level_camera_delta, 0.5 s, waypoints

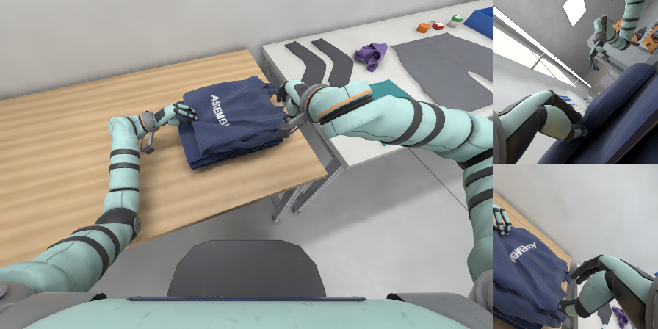R 91 327 337, -12 94 31, -17 -33 93, 40, tips 13 13 104, 18 66 105, 3 66 105. L -172 444 415, 77 56 30, -52 83 -20, 1, tips 12 -29 106, 18 -43 106, 4 -43 107. Base. Head 0 53. Camera 1329, 0 88 48, 100 0 0

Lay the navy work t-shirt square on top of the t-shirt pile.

R500500500500500500499t500499500i500500500m500500500 L488500492500500500499t504464482i497523488m500513493 B500500500
